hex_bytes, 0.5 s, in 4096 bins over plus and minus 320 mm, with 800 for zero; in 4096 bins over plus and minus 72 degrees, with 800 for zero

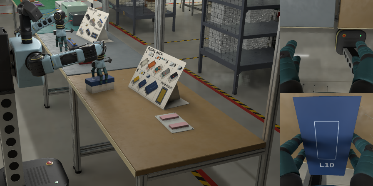R -249 892 2422, 0 100 0, 57 0 -82, 86, tips 19 -50 131, 19 52 131, -19 52 132, -19 -50 131. L -540 765 2713, 0 100 0, 39 0 -92, 112, tips 19 66 131, 19 -66 131, -19 -66 131, -19 66 131. Base. Camera 962, 0 38 93, 100 -1 0

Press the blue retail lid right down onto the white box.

8008068458008008005DC800800800800800800800800800800800800800800800800800800000800800800800800800800800800800800800800800800
